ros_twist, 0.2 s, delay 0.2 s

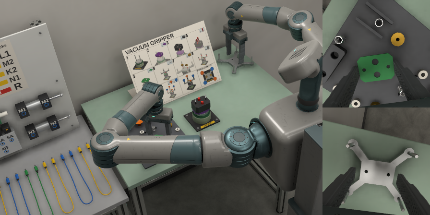R 801 -153 41, 0 0 -100, -99 -16 0, 86. L 473 386 21, 0 0 -100, 64 77 0, 71. Base. Camera -773 725 1355, 71 -21 -67, -37 -92 -11

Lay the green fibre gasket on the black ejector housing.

right_twist: {linear: {x: 0.000, y: 0.000, z: 0.000}, angular: {x: 0.00, y: 0.00, z: 0.00}}
right_gripper: {position: 0.086}
left_twist: {linear: {x: 0.027, y: -0.068, z: 0.155}, angular: {x: 0.01, y: -0.01, z: 0.26}}
left_gripper: {position: 0.061}
cmd_vel: {linear: {x: 0.000, y: 0.000}, angular: {z: 0.00}}
